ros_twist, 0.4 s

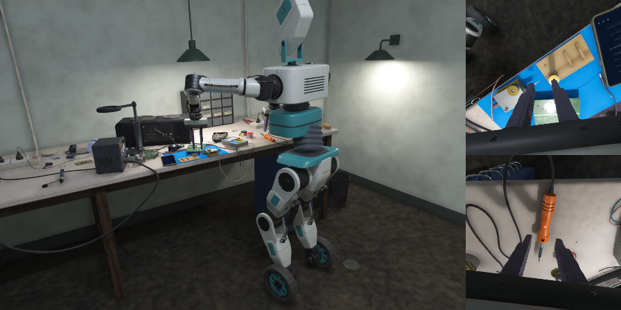R 425 -227 78, 36 -14 -92, 37 93 0, 46. L 496 312 62, 1 0 -100, 61 79 0, 33. Base. Camera -920 1299 566, 71 -63 -31, -67 -74 -4

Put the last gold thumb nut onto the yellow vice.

right_twist: {linear: {x: 0.000, y: 0.000, z: 0.000}, angular: {x: 0.00, y: 0.00, z: 0.00}}
right_gripper: {position: 0.046}
left_twist: {linear: {x: 0.029, y: 0.041, z: -0.009}, angular: {x: 0.00, y: 0.00, z: 1.66}}
left_gripper: {position: 0.033}
cmd_vel: {linear: {x: 0.000, y: 0.000}, angular: {z: 0.000}}
